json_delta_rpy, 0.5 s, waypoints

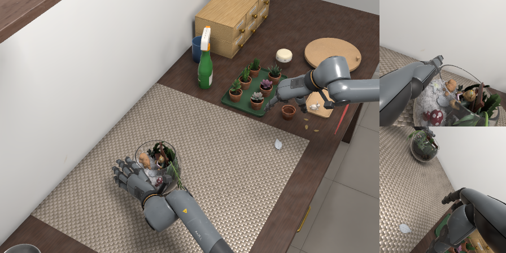R 555 -334 172, 14 -23 -96, 93 37 4, 71, tips 17 -13 122, 29 105 124, 6 44 75, -13 40 67. L 830 31 86, 20 -88 -43, -97 -22 0, 27, tips 58 -103 74, 33 -140 100, 6 -153 102, -22 -144 97. Camera 252 740 1206, 36 -59 -72, -86 -50 -2

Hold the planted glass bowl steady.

{"right": {"position": {"x": 0.1, "y": -0.1, "z": -0.1}, "thumb": {"thumb_x": -0.1, "thumb_y": 0.3, "thumb_z": 0.1}, "index": {"index_x": 0.1, "index_y": 0.0, "index_z": 0.0}, "middle": {"middle_x": 0.0, "middle_y": 0.0, "middle_z": -0.1}, "ring": {"ring_x": -0.3, "ring_y": 0.2, "ring_z": 0.7}}, "left": {"position": {"x": 3.7, "y": -6.3, "z": -3.2}, "rotation": {"roll": 0.0, "pitch": 0.0, "yaw": 0.1}, "thumb": {"thumb_x": -0.9, "thumb_y": -1.0, "thumb_z": 0.0}, "index": {"index_x": 0.4, "index_y": -1.9, "index_z": -3.0}, "middle": {"middle_x": 0.0, "middle_y": 0.5, "middle_z": 0.1}, "ring": {"ring_x": -0.3, "ring_y": 0.0, "ring_z": 0.0}}}
